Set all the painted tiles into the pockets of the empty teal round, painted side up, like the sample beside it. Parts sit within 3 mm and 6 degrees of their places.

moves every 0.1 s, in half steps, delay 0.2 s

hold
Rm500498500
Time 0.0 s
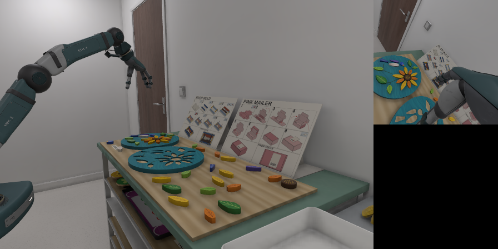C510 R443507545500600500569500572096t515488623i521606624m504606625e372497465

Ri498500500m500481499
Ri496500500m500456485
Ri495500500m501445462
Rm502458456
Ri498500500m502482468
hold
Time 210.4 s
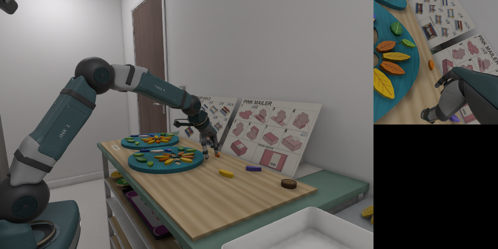C510 R527576493514598488559502581041t515508624i515585625m507544574e439497420

R634500379493518494500
R628500385495516493500
R620500393495514493500
R605500405495512493500
R590502417496510495500
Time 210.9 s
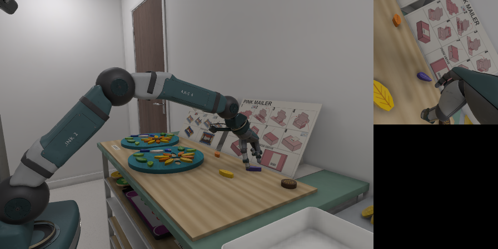C510 R561576463516597481571502570041t515508624i515585625m507544574e454505414

R571508433497508497500
R552516450497504497500
R530520472
R513516489499502498500
R504510494
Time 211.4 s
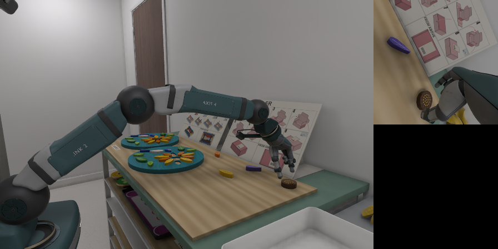C510 R580578445517596476576502565041t515508624i515585625m507544574e467516409

hold
hold
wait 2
R500508500t500505500i500494500
R500518500499498498500
R500522500
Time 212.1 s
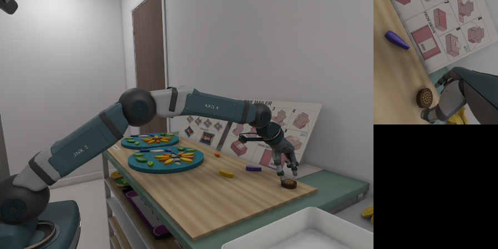C510 R581580444518595476577502564041t515508624i515585625m507544574e469518409

R500518500t500503500i500495500
R500512500t500503500i500495500
Rt500503500i500495500
Rt500504500i500495500
Rt500504500i500495500
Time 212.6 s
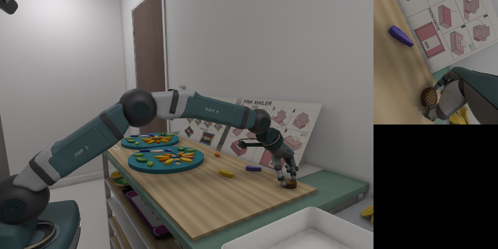C510 R581585444519595476576502565031t515514624i515577625m507544574e469518409

Rt500502500i500498500
Rt501505499i501496499m500500498
R500500500497498499500m500500497
R498502501493488494500t501506499i501494499m500500497
R494502502486478486500t500506500m500500497
R492504501477466474500m500500497
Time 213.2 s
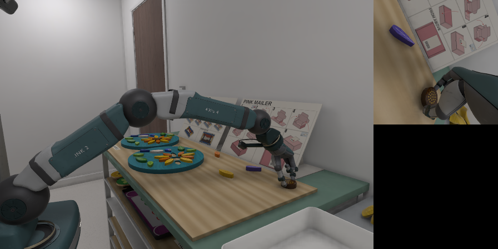C510 R582585444520595475575502566028t515516624i515574625m507544571e469518409

R490506502470458466500m500500497
R490506502471462464500
R493504503477472468500
R496492501488484481500
R498480501
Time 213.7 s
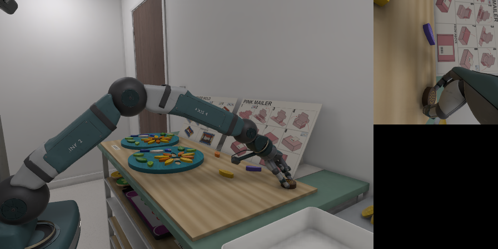C510 R581585444552579467552502586028t515516625i515574625m507544567e463511408

R497466503
R490458508501498502500
R469464520501496502500
R447474535501494502500
R422486553501490504500
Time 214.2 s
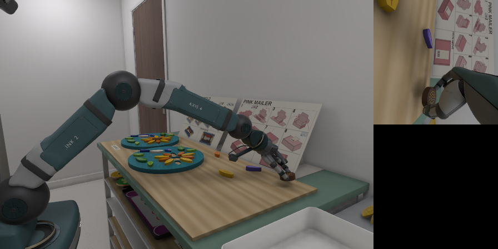C510 R579578446558575467547502588028t515516625i515574625m507544567e460507408

R401494567501486504500
R385498580501482504500
R371500589502480506500
R360500598500478506500
R355500602500474506500
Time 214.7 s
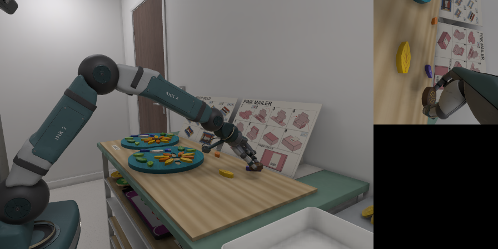C510 R554575463560576476536502593028t515516625i515574625m507544567e446497410

R351500603500474506500
R351500603502472506500
R354500600502472506500
R362500597500472506500
R375500588500474506500
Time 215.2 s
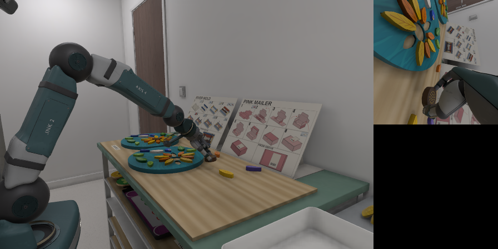C510 R517575489561579491512502599028t515516625i515574625m507544567e429489411

R390502578500478504500
R413504563501482504500
R431506550501486504500
R456510532501492502500
R480510514501496502500
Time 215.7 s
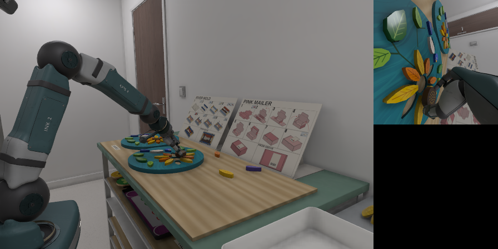C510 R489576508559581503492502600028t515516625i515574625m507544567e420488414

R491506505
hold
hold
hold
hold
hold
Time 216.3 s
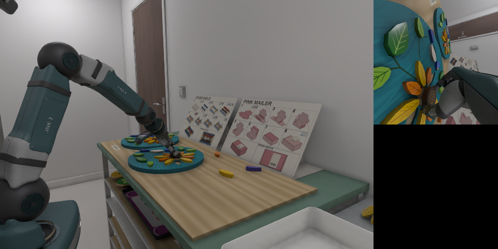C510 R485577511558582505490502599028t515516625i515574625m507544567e420488415

hold
R503502501
R503504501
R503508501
R500512500
R500514500
R500514500
R500510500
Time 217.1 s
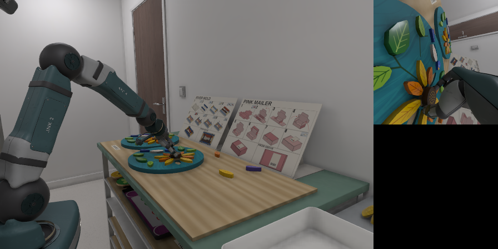C510 R485579511558582505490502599028t515516625i515574625m507544567e420489416

R500508500
hold
hold
hold
hold
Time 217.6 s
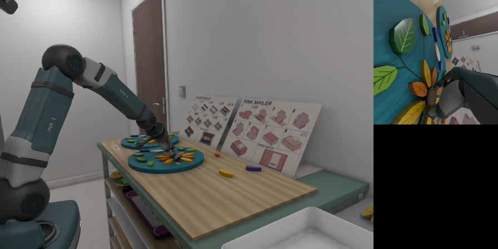C510 R485582512558582505490502599028t515516625i515574625m507544567e421489417

hold
Rt500503500i500497500
R499498498t500499500i500499500
R500496500t500498500i500502500
R500496500t500496500i500504500
R500490500i500504500
R502482499t500498500i500503500m500500501
R507480502500504504500i500502500m500500504
R517484504501512513500t500501500m500499505
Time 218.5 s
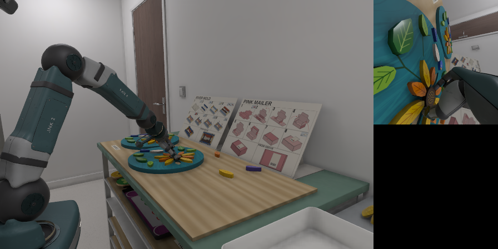C510 R485580512558582505490502599034t515512625i515578625m507544567e420489417

R535490513500528528500i500501500m500500505
R555494520502544540500i500501500
R574498526508560548500
R585498528513570551500
R593496527521578550500m500500501
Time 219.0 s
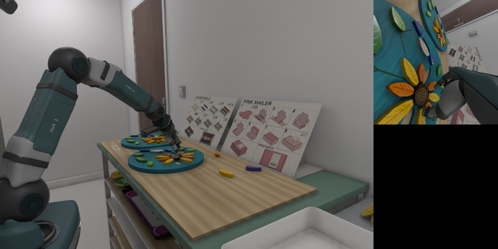C510 R491577514541591495509501600034t515513625i515580625m507544573e425492421

R600498526528584545500
R599498524536584540500
R596500521541582534500
R587500516545576528500
R578502513549568522500
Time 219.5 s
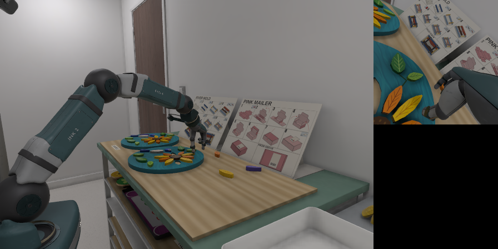C510 R516577522492599508577502564034t515513625i515580625m507544574e444508433

R562506511546556515500
R545510506540542510500
R529512502527526505500
R513512499515512501500
R504508500
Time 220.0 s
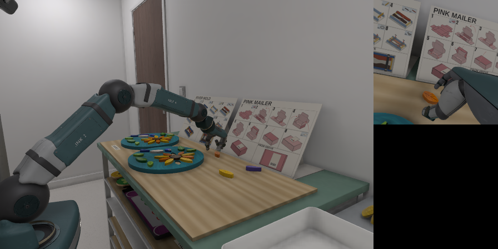C510 R532578527489588547598502520034t515513625i515580625m507544574e449512433

R502502499
hold
hold
hold
R502510499t500505499i500495500
R501520497500502500500
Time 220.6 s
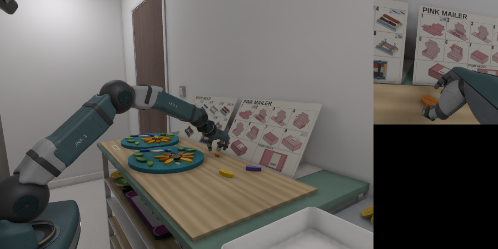C510 R534580527491584553599501514034t515513625i515580625m507544574e449512433

R503526497t500505500i500495500
R503524497t500504500i500495500
R502514499i500496500
Rt500504500i500496500
Rt500504500i500496500
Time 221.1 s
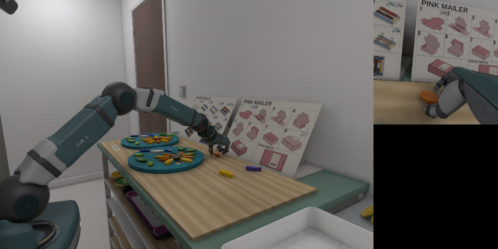C510 R534585527491584553599501514024t515519624i515573625m507544574e450514434

Rt500504500i500496500
Rt500504500i500496500
Rt500504500i500496500
Rt500504500i500496500
Rt500504500i500496500
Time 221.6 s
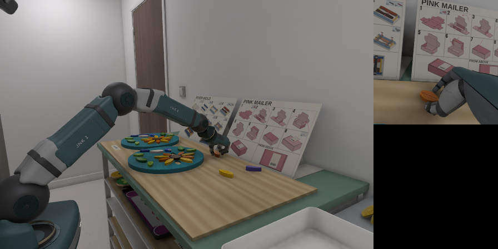C510 R534585527491584553599501514016t515524624i515568625m507544574e450514434

Rt500504500i500495500
Rt499504500i500495500
Rt499504500i500495500
Rt500502499i500497499m500500499
R500500500501502502500t501504498i501496498m500500497
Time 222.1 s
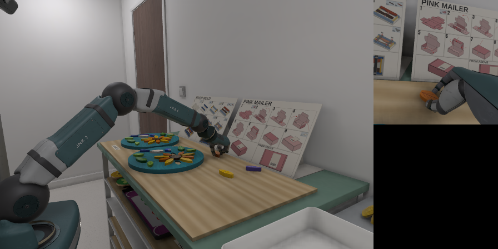C510 R534585527491584553599501514009t515529625i515562626m507544574e450514434

Rt501507498i501494498
Rm500500497
R502494499m500500497
R502484499i501494499m500500497
R499472498502500499500m500500497
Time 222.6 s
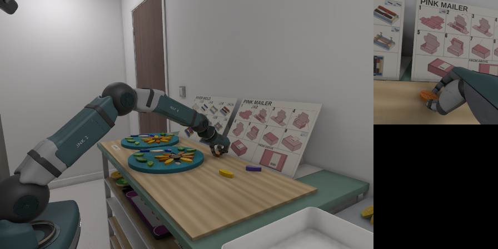C510 R534585527491584554599502513008t515530624i515562625m507544571e450514434

R494462496i501493498m500500497
R477462483
R454468468
R428480452498498501500
R412490442498496501500
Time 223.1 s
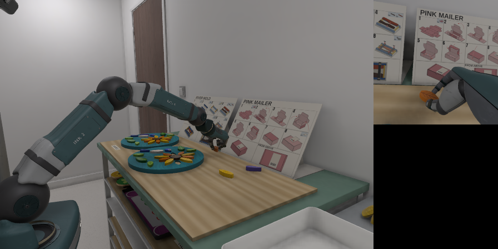C510 R531577525491583554599502513008t515530624i516561625m507544567e448510431

R399498431498496501500
R393500427498494501500
R393500427498494501500
R400502433498494501500
R415506445498494501500
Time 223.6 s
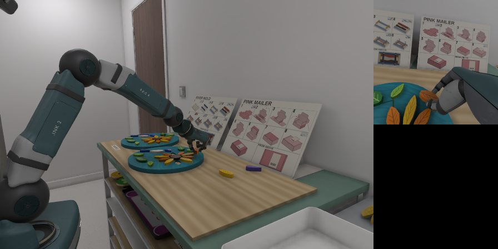C510 R506575507490584554599501516008t515530624i516561625m507544567e431492417

R433508459
R459510477
R482510492498498501500
R496506500
hold
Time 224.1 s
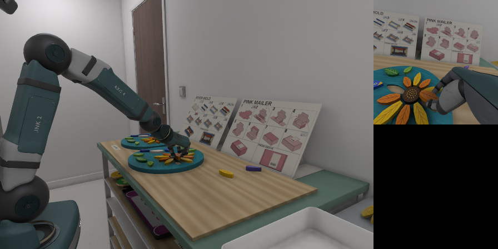C510 R489577496488584553598501520008t515530624i516561625m507544567e418485405

hold
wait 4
R502502499
R501504497502502499500
R501508497
R501512497
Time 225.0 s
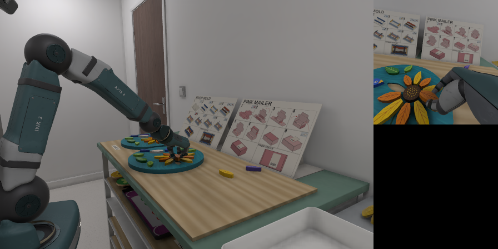C510 R489578496488584553598501520008t515530624i516561625m507544567e419485405

R502516499
R500516500
R500512500
R499508498
hold
